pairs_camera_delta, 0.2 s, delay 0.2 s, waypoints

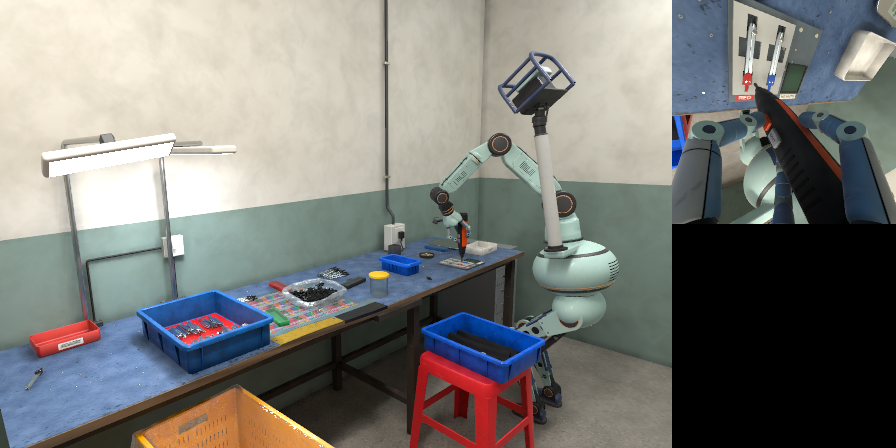R 619 61 2153, 52 77 37, 74 -62 25, 43, tips 0 -32 146, 25 13 146, -26 13 146. Base. Camera 622, -3 -98 -18

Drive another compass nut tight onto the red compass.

position x=-3 y=+3 z=-5 rotation rx=-0.5 ry=-0.7 rz=+0.4 grip=-14 thumb thumb_x=+0 thumb_y=+1 thumb_z=-1 index index_x=-8 index_y=-1 index_z=-2 middle middle_x=+8 middle_y=-1 middle_z=-2 | base forward=+1 left=+0 turn_left=+0.0
